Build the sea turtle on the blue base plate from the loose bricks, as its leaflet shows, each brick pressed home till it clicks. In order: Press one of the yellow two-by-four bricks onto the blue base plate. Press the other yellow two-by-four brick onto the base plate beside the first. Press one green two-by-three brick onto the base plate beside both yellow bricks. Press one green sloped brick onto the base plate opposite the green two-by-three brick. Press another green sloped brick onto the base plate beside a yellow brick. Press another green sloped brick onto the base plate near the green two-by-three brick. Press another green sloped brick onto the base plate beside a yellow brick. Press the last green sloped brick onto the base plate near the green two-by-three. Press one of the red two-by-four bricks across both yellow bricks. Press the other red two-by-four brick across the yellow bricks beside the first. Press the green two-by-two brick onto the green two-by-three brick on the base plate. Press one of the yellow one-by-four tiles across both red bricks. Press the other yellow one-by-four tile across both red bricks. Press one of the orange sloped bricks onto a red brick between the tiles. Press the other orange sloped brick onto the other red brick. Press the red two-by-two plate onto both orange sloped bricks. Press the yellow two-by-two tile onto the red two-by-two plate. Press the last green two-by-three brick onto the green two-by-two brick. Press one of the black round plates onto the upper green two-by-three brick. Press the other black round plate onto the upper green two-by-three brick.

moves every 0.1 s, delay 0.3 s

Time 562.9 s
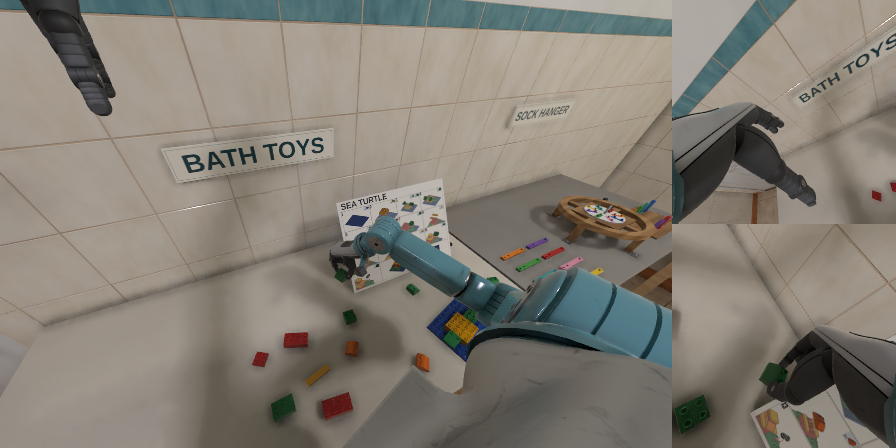C537 R503632361500600499424501565015t515526624i515567625m507544563e578596305 L437508316500600500563500422096t515512623i521394624m504394625e418503248

B461447500
B460446500
B460445500
B461446500
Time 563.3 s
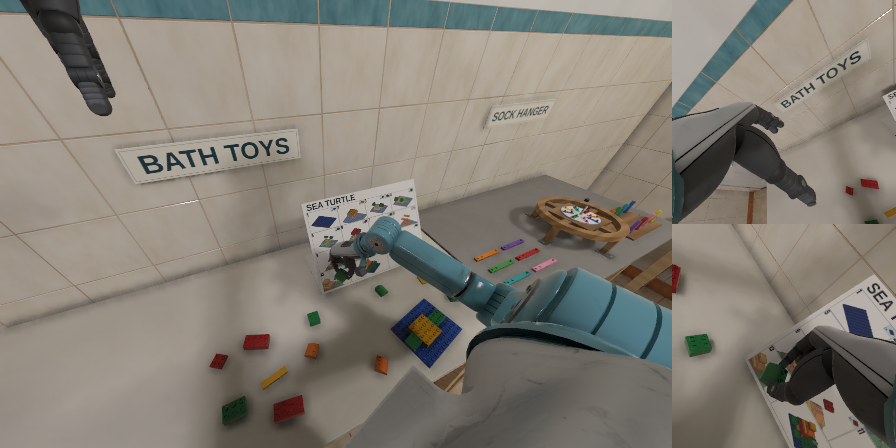C537 R503632361500600499424501565015t515526624i515567625m507544563e576596305 L437508316500600500563500423096t515512623i521394624m504394625e417503248

B462447500
B463449500
B465452500
B468456500
